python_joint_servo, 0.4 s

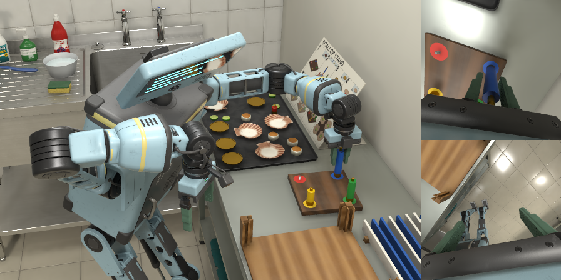R joints 13 134 32 124 137 -80 46, 333 -274 1190, 0 0 -100, 0 -100 0, 110. L joints 106 52 -82 85 86 -94 -21, 551 360 989, 0 0 -100, 80 60 1, 32. Torso joints 455. Base. Camera 807 -1209 2092, -35 76 -55, 91 42 -1
right.servo_j([0.225, 2.341, 0.556, 2.167, 2.386, -1.399, 0.800])
right.gripper.move(0.110)
left.servo_j([1.847, 0.911, -1.428, 1.477, 1.507, -1.639, -0.361])
left.gripper.move(0.032)
torso.move(0.455)
base.move(0.000, 0.000, 0.000)

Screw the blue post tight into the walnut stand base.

right.servo_j([0.223, 2.342, 0.555, 2.167, 2.385, -1.398, 0.800])
left.servo_j([1.837, 0.907, -1.417, 1.469, 1.508, -1.645, 0.539])
